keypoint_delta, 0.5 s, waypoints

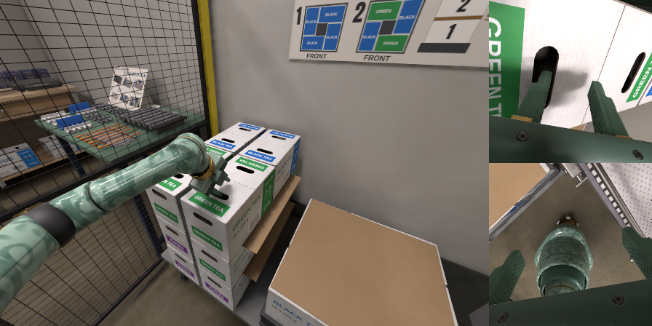R 474 254 -73, -1 100 0, 54 0 -84, 110. L -71 387 456, 29 85 45, 45 -53 72, 43. Base. Head 17 33. Camera 996, 0 55 84, 100 0 0

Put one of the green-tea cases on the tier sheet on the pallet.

R498499498503501502503501502 L501530501511473518517487526 B500500501 E499499
